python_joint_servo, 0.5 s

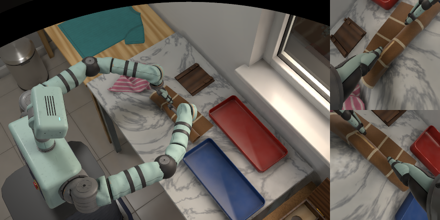R joints 88 35 -81 59 122 -86 66, 580 -87 52, -58 11 -80, 81 9 -58, 25, tips 47 87 62, 22 121 80, 4 129 85. L joints 88 33 -79 58 120 -87 67, 582 83 51, -58 -11 -81, -81 8 57, 23, tips 47 -87 62, 23 -120 81, 3 -125 91. Torso joints 224. Base. Camera 102 -799 1694, 26 44 -86, 82 -57 -4
right.servo_j([1.544, 0.604, -1.406, 1.033, 2.122, -1.508, 1.154])
right.gripper.move(0.025)
right.move_thumb(0.047, 0.087, 0.062)
right.move_index(0.022, 0.121, 0.080)
right.move_middle(0.004, 0.129, 0.085)
left.servo_j([1.537, 0.583, -1.383, 1.013, 2.101, -1.523, 1.163])
left.gripper.move(0.023)
left.move_thumb(0.047, -0.087, 0.062)
left.move_index(0.023, -0.120, 0.081)
left.move_middle(0.003, -0.125, 0.091)
torso.move(0.224)
base.move(0.000, 0.000, 0.000)

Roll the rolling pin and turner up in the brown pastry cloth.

right.servo_j([1.552, 0.824, -1.486, 1.566, 2.026, -1.397, 1.439])
right.move_thumb(0.046, 0.087, 0.063)
right.move_index(0.022, 0.120, 0.082)
right.move_middle(0.004, 0.128, 0.086)
left.servo_j([1.534, 0.806, -1.456, 1.552, 2.014, -1.423, 1.453])
left.gripper.move(0.024)
left.move_index(0.022, -0.120, 0.081)
left.move_middle(0.004, -0.128, 0.086)
torso.move(0.223)
